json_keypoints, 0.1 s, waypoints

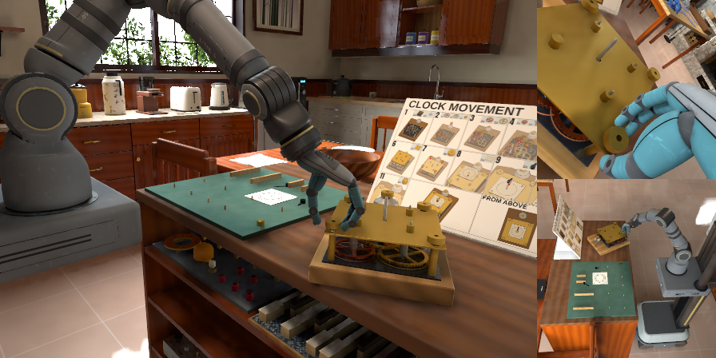R 366 -359 103, 0 3 -100, 53 -85 -3, 31, tips 12 18 104, 20 61 105, 6 61 105. Base. Camera -99 -719 323, 65 71 -26, 74 -67 1
{"arm": {"points": [366.1, -363.0, 222.7, 352.4, -337.6, 103.5, 379.1, -380.6, 102.0], "thumb": [12.4, 17.6, 104.2], "index": [20.2, 61.0, 105.3], "middle": [5.6, 60.9, 105.3]}, "base": [0.0, 0.0, 0.000]}

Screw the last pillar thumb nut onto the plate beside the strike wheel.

{"arm": {"points": [368.8, -363.0, 233.7, 345.3, -356.8, 113.4, 394.8, -367.6, 113.9], "thumb": [11.6, 17.7, 104.3], "index": [20.2, 61.0, 105.2], "middle": [5.6, 60.8, 105.3]}, "base": [-0.2, 1.2, 0.000]}
